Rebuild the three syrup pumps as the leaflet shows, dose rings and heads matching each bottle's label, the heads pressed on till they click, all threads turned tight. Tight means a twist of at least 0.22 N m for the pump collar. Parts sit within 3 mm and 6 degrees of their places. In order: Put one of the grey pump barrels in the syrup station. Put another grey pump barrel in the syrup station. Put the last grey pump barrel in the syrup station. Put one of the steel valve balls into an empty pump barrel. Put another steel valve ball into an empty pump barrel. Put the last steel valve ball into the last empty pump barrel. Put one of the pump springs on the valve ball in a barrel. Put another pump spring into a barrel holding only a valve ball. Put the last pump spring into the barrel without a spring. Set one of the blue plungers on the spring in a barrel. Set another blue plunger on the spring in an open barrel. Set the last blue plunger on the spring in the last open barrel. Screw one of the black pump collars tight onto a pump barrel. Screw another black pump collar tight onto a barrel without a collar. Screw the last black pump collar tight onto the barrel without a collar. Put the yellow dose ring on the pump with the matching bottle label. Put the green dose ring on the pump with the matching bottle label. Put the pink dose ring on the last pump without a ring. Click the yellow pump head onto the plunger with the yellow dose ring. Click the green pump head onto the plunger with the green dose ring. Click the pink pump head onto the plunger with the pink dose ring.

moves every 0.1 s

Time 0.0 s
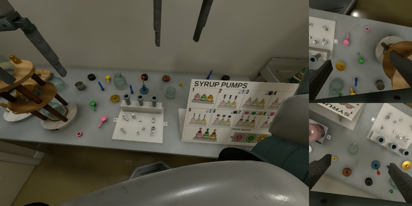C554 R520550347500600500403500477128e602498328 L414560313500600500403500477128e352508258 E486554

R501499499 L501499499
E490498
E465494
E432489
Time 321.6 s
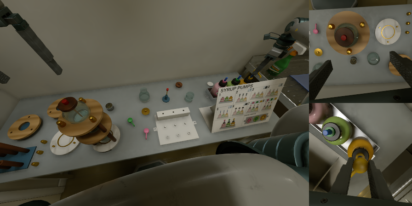C555 R671627394500600500574500567032e642551315 L412559311500600500403500475128e350507254 E485555

R499505499
hold
hold
hold
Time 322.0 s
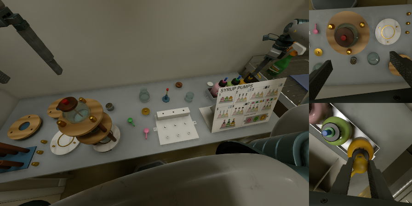C555 R671628395500600500574500567032e642551315 L412559311500600500403500475128e351507255 E485555

hold
R500505499
R500507498
R501510498
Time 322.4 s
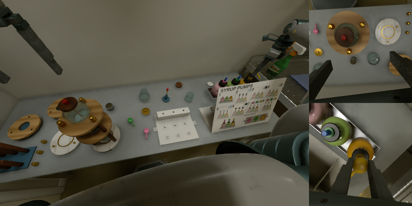C555 R671628395500600500574500567032e642551315 L412559311500600500403500475128e351507255 E485555

R501513498
R502515498
R502516498
R502513498
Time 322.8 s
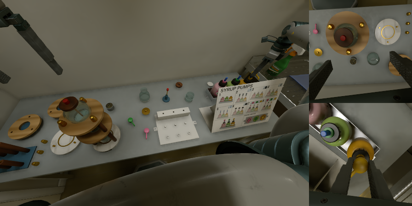C555 R672630395500600500574500567032e642552316 L412559311500600500403500475128e351507255 E485555

hold
hold
hold
R503505498
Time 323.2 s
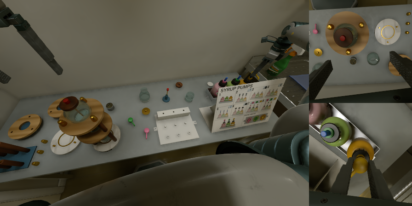C555 R672630395500600501574499567032e642552317 L412560312500600500403500475128e351507256 E485555

R503498498
R503497498
hold
R501499498
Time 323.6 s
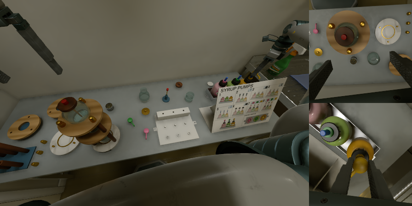C556 R671629394499600500574501568032e641552315 L412559311500600499403500475128e350507254 E485555

R500501498
R500501498
R500501498500500499516
hold
